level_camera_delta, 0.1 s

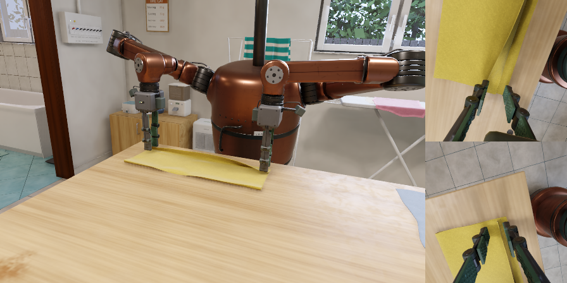R -204 331 927, 0 100 0, 34 0 94, 32. L 175 332 788, 0 100 0, 34 0 94, 33. Camera 366, 1 33 95, 100 -4 0

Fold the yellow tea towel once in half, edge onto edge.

R505499513500500500510 L505499513500500500509
